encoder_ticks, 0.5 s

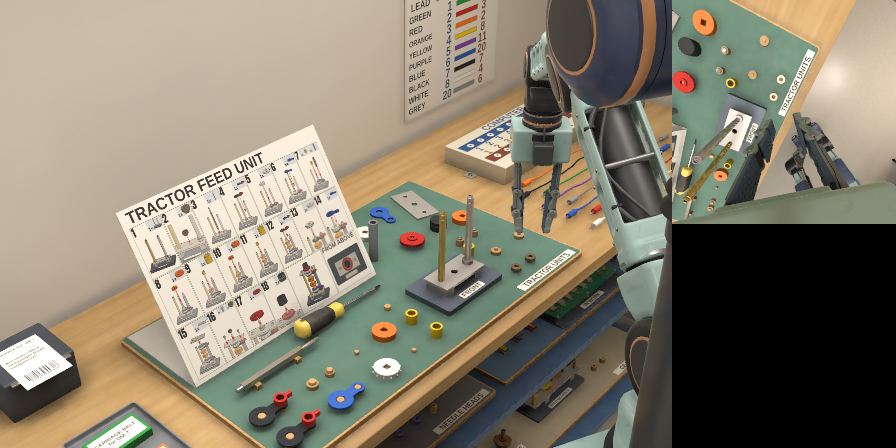R joints 5 47 -21 72 17 65 -1, 605 -178 944, -2 1 -100, -44 -90 0, 34. Torso joints 353. Base. Camera -520 593 1748, 81 -29 -52, -36 -93 -4
2109,2586,1810,2863,2243,2790,2032,34,353,0,0,2048

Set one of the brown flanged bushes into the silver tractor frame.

2116,2715,1821,2778,2274,2742,2110,34,353,0,0,2048
